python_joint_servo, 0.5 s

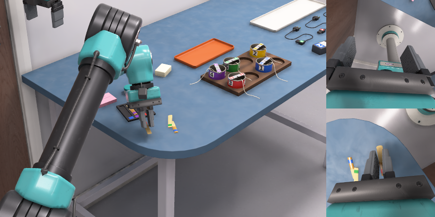R joints -23 62 82 -30 75 -3, 641 -47 45, -30 -38 -88, -75 66 -3, 11. L joints -7 25 92 -22 67 16, 621 307 302, 0 0 -100, 0 -100 0, 94. Camera -454 -813 943, 71 46 -53, 55 -84 1
right.servo_j([-0.399, 1.091, 1.436, -0.527, 1.308, -0.058])
right.gripper.move(0.011)
left.servo_j([-0.118, 0.440, 1.601, -0.379, 1.171, 0.279])
left.gripper.move(0.094)

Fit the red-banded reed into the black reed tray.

right.servo_j([-0.415, 1.037, 1.455, -0.463, 1.121, 0.576])
right.gripper.move(0.008)
